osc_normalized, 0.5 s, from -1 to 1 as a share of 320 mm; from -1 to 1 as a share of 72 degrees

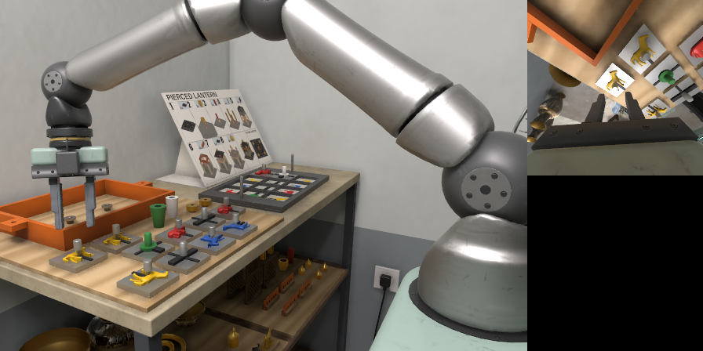R 640 119 84, -15 15 -98, -72 -69 0, 36. Base. Camera 52 559 328, 46 -86 -24, -88 -47 1

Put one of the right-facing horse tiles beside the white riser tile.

[-0.001, -0.002, -0.071, 0.000, 0.000, 0.000, 0.34, 0.000, 0.000, 0.000]
